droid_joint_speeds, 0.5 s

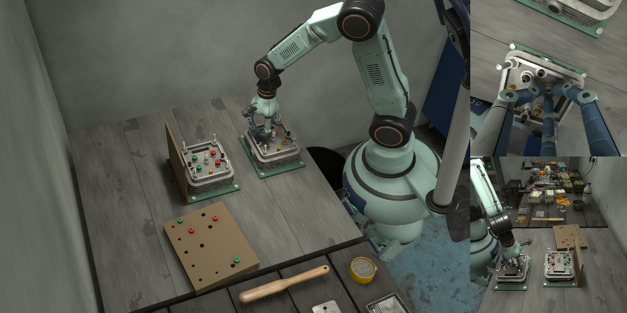R joints 44 11 125 19 38 40, 276 -248 103, 7 5 -100, -14 -99 -6, 16, tips 0 -16 146, 14 8 146, -14 8 146. Torso joints 238. Base. Camera 791 885 1287, -24 -64 -73, -94 34 1

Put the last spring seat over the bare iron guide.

[0.00, 0.05, 0.03, 0.04, -0.09, -0.04, 0.99, 0.000, 0.000, 0.000, 0.000, 0.000, 0.000, 0.000, 0.000, 0.000, 0.000, 0.000, 0.000, 0.000]
